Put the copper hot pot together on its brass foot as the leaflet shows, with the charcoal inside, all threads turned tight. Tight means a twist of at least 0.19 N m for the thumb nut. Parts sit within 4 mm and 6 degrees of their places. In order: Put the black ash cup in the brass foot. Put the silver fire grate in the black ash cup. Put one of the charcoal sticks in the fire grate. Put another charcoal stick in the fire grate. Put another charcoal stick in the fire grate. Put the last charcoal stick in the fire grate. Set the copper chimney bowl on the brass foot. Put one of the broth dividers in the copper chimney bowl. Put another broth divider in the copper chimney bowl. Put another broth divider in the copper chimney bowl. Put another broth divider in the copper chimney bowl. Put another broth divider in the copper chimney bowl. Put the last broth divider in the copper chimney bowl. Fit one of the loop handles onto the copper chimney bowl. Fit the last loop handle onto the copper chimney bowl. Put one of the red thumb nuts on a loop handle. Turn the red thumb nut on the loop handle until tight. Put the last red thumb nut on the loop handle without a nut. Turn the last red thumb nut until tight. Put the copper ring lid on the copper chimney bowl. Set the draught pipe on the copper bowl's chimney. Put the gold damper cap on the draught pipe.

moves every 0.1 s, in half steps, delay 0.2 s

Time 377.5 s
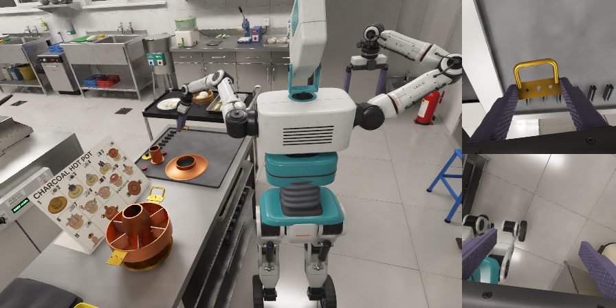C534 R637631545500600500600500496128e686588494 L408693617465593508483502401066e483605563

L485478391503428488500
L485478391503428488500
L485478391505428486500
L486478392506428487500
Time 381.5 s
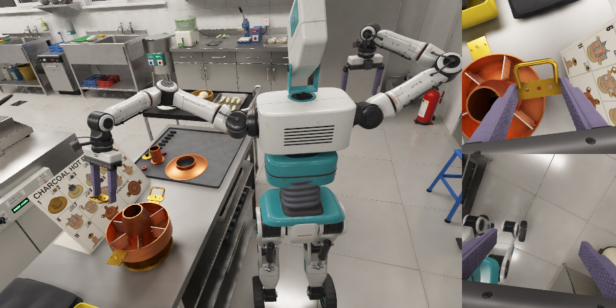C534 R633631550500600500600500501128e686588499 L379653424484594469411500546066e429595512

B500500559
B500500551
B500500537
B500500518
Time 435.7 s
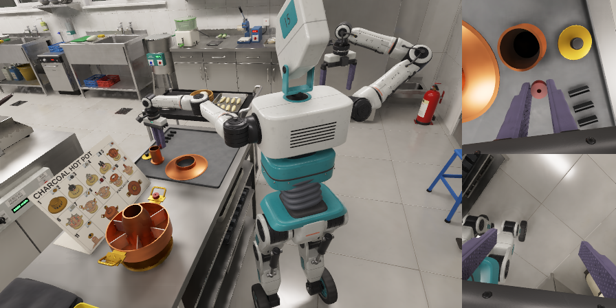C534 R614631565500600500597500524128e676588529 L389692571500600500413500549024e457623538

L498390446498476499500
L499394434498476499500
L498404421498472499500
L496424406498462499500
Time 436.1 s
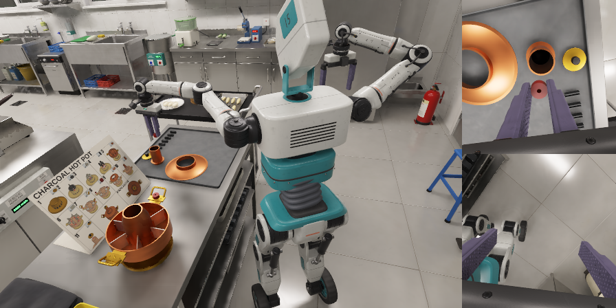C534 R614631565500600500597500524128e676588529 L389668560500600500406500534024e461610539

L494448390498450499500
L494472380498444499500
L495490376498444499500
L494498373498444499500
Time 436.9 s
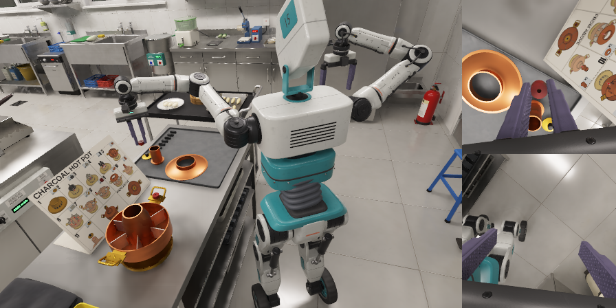C534 R614631565500600500597500524128e676588529 L388652514500600501406501466024e458598535

L496500374498446499500
L496502374500446500500
L493502375499446502500
L493500375497446501500
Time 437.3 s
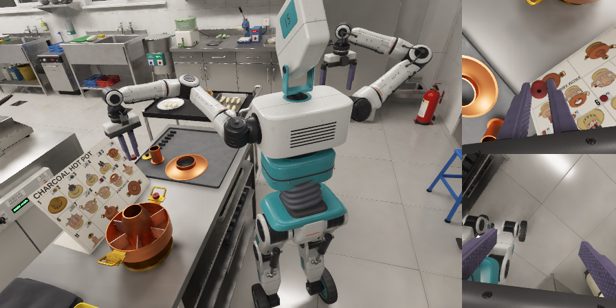C534 R614631565500600500597500524128e676588529 L387652483501600500431501428024e448597528

L495500376498446499500
L496500374500446500500
L494500373499446502500
L493500375499446502500
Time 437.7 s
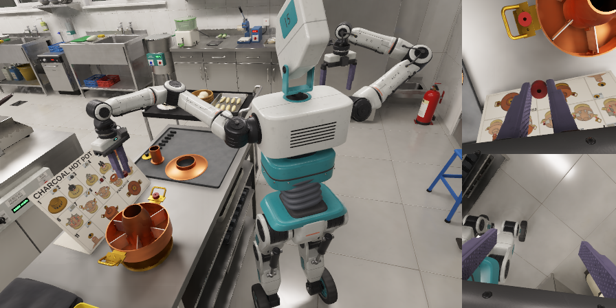C534 R614631565500600500597500524128e676588529 L386652456501600501466501406024e436597514

L493500377497448501500
L496500388497452501500
L496500403499458502500
L496500430499470502500
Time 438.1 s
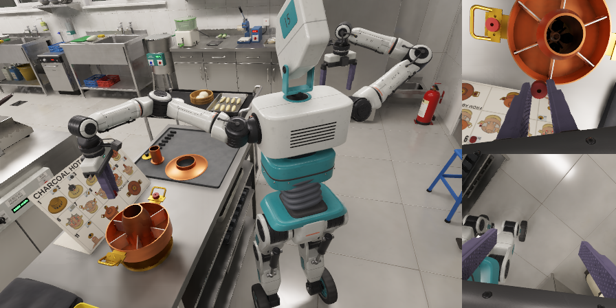C534 R614631565500600500597500524128e676588529 L385652429501600500506500400024e425598494

L499500456499482502500
L497500479499492502500
L500500493
hold
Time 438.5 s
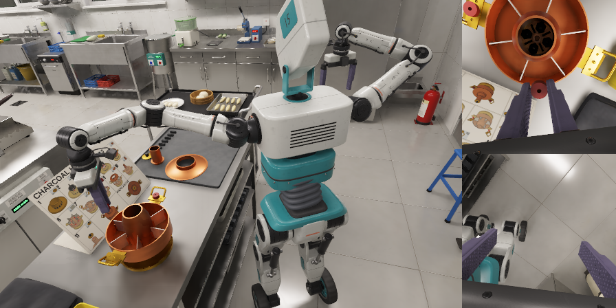C534 R614631565500600500597500524128e676588529 L385652415500600500526500403024e421600479

hold
B499500500
B491500500
B476500500
L501500496 B460500500
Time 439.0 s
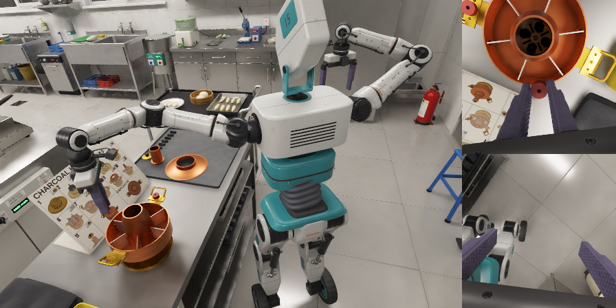C534 R614631564500600500597500524128e676588529 L385652414500600500526500403024e421600478

B450500500
B448500500
B454500500
B466500500
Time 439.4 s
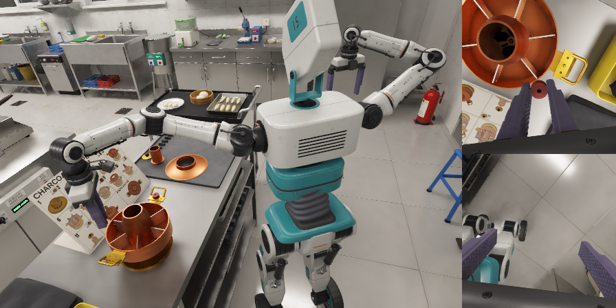C534 R618631547500600500597500524128e679587514 L389652397500600500526500403024e425600464

B482500500
hold
hold
hold
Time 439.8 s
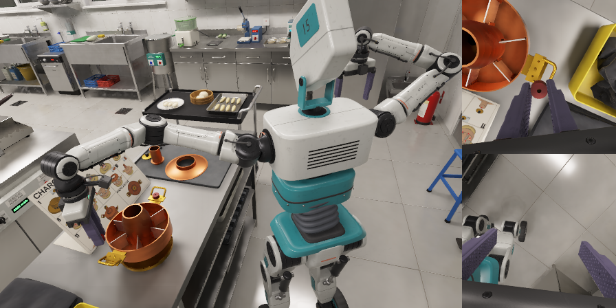C534 R621630534500600501597500524128e683588499 L392652384500600501526501403024e428600448

hold
L501500498500498500500
L500500500
hold
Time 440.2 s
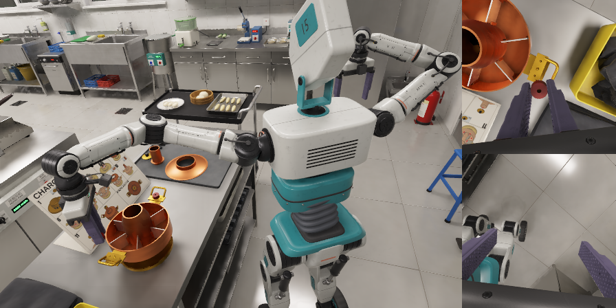C534 R621631535500600500597500524128e683588500 L392652385500600500526500403024e428600449

hold
L500502500
L502512501
L503524502
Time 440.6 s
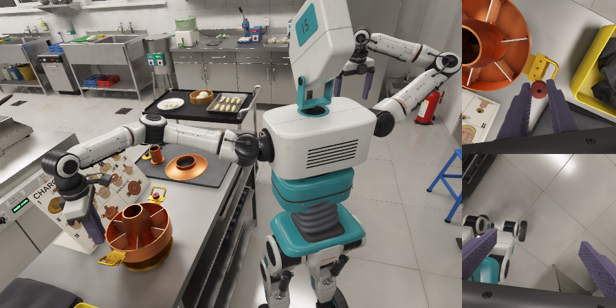C534 R621631535500600500597500524128e683588500 L392652385500600500527500404024e428600449

L506532502
L506536502
L503538502
L503540502
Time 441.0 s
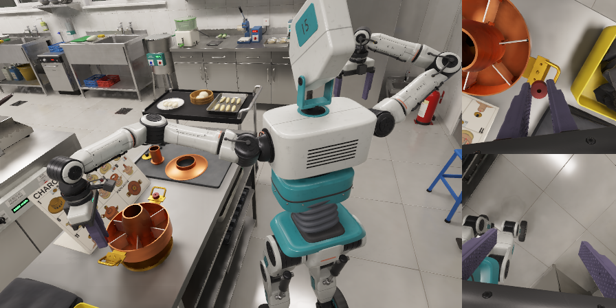C534 R621631535500600500597500524128e683588500 L393658385500600500527500404024e428601451

L506540502
L506538502
L503532502
L502526501
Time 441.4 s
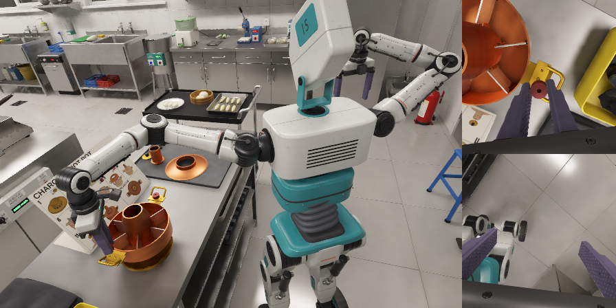C534 R621631535500600500597500524128e683588500 L394667386500600500527500404024e428603453

hold
L500504500
hold
hold
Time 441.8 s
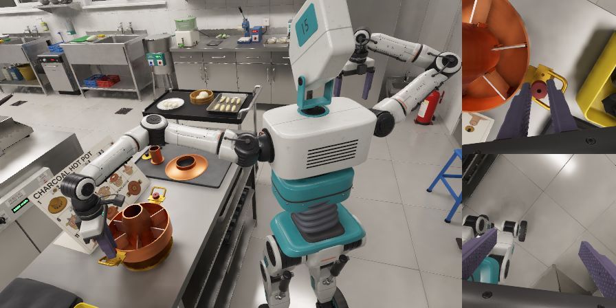C534 R621631535500600500597500524128e683588500 L394671386500600500527500404024e428603453

L500502500
L500506500
L500508500
L500508500
L500510500
L500512500
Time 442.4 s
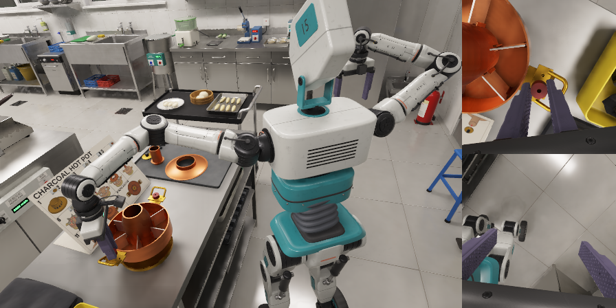C534 R621631535500600500597500524128e683588500 L394672386500600500527500404024e428604454

L500500500
hold
hold
hold
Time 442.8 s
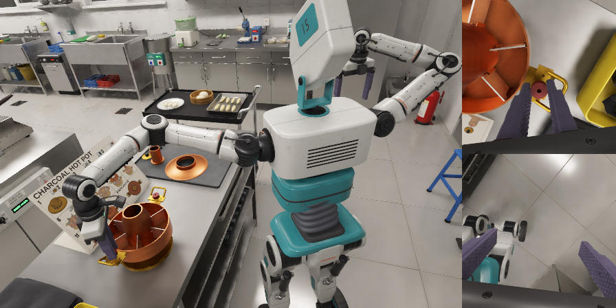C534 R621631535500600500597500524128e683588500 L394673386500600500527500404024e428604454

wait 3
L499500502502500501500
L499498502
L499500502
L500506500
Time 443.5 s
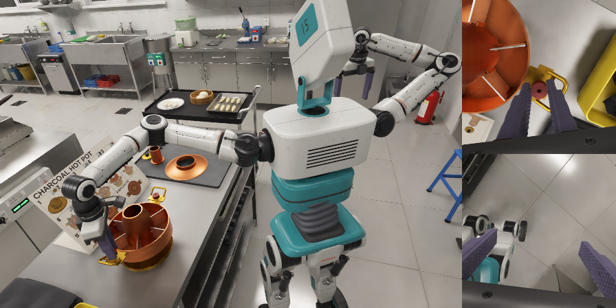C534 R621631535500600500597500524128e683588500 L394673386500600500527500404024e428604453

L500510500
L500510500
L500506500
hold
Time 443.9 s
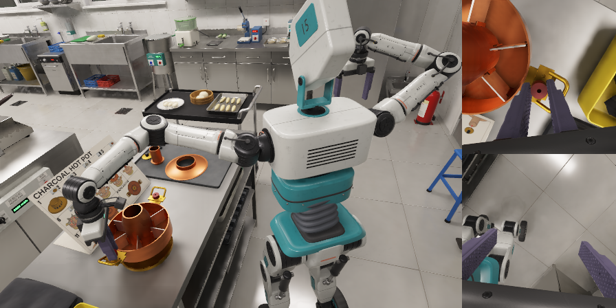C534 R621631535500600500597500524128e683588500 L394674387500600501527501404024e428604453

hold
hold
L500502500500538500500
L500502500500578500500
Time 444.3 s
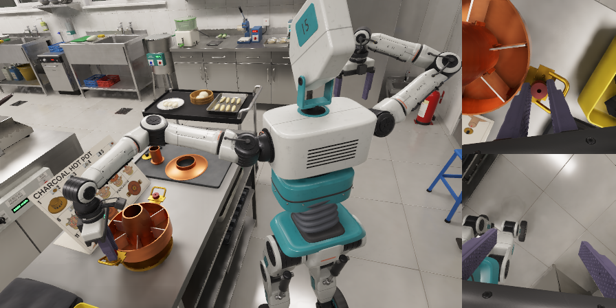C534 R621631535500600500597500524128e683588500 L394674386500600500527500404024e428604453

L502502501500592500500
L502502501500594500500
L502502501501594498500
L502502501500592500500
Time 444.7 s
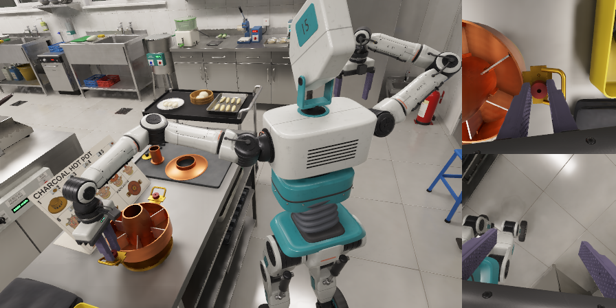C534 R621631535500600500597500524128e683588500 L394674386500600500473500404024e428603453

L502502501500592500500
L501502503501594498500
L502502504500594500500
L502502504500594500500
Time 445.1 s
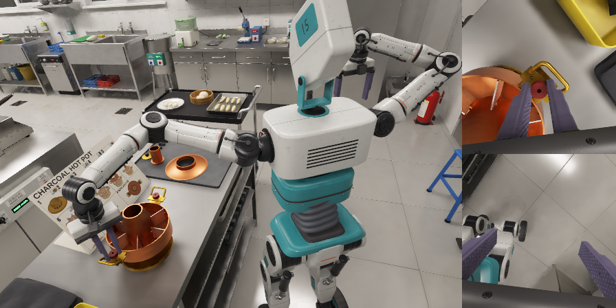C534 R621631535500600500597500524128e683588500 L394674386500600500418500443024e429601452

L502502504501594498500
L502502504501586498510
L502502504501554498508
L502502504501520498500
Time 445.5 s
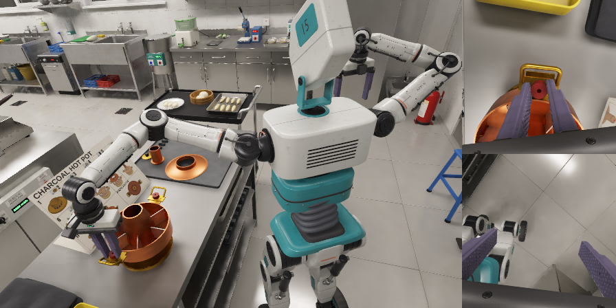C534 R621631535500600500597500524128e683588500 L394674386500600500400500509024e429598452

L502500501500504500500
L500500500500494500500
L500500500500458500500
L500500500500420500500
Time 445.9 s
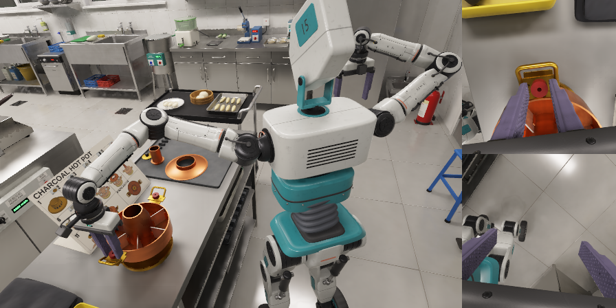C534 R621631535500600500597500524128e683588500 L394674387500600500403500525032e430597452

L500500500500402500500
L500500500500398500500
L500500500500398500500
L500500500500398500500
